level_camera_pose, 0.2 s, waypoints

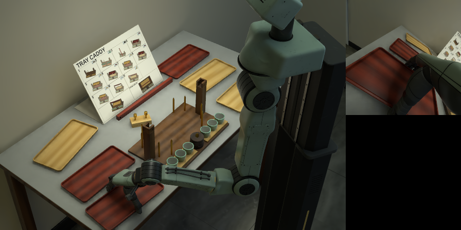R -187 1512 1268, -3 100 1, -74 -3 67, 115, tips 21 -24 141, 27 135 144, 5 133 146, -16 134 142. Base. Camera 1524, 0 65 76, 100 0 0
R453878567497600501426497567115t500500500i500500500m500500500r500500500 B500500500

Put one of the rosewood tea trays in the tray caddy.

R453870567495600501426495567115t498518505i500482506m500489502r500497501
